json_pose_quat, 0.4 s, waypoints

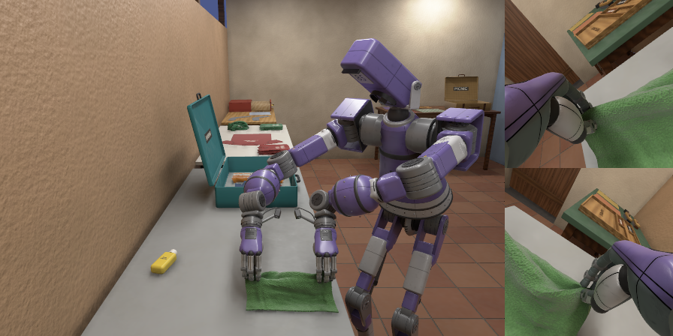R 670 -131 78, 11 10 -99, 75 65 15, 2, tips 17 44 122, 23 61 125, 5 61 125, -12 56 122. L 545 15 78, 11 10 -99, -75 -64 -15, 0, tips 17 -46 121, 22 -61 126, 4 -59 125, -12 -54 122. Base. Camera 1333 544 683, -67 -69 -28, -71 70 -2
{"right": {"position": [0.670, -0.131, 0.078], "rotation": [0.030, 0.414, 0.907, 0.070], "gripper": 0.002, "thumb": [0.017, 0.044, 0.122], "index": [0.023, 0.061, 0.125], "middle": [0.005, 0.061, 0.125], "ring": [-0.012, 0.056, 0.122]}, "left": {"position": [0.545, 0.015, 0.078], "rotation": [0.068, -0.906, 0.416, -0.032], "gripper": 0.000, "thumb": [0.017, -0.046, 0.121], "index": [0.022, -0.061, 0.126], "middle": [0.004, -0.059, 0.125], "ring": [-0.012, -0.054, 0.122]}, "base": [0.000, 0.000, 0.000]}

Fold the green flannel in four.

{"right": {"position": [0.666, -0.129, 0.112], "rotation": [0.027, 0.415, 0.908, 0.060], "gripper": 0.000, "thumb": [0.019, 0.070, 0.109], "index": [0.020, 0.040, 0.117], "middle": [0.005, 0.051, 0.121], "ring": [-0.012, 0.055, 0.122]}, "left": {"position": [0.540, 0.017, 0.112], "rotation": [0.063, -0.908, 0.413, -0.023], "thumb": [0.019, -0.069, 0.109], "index": [0.020, -0.039, 0.117], "middle": [0.005, -0.050, 0.121]}}
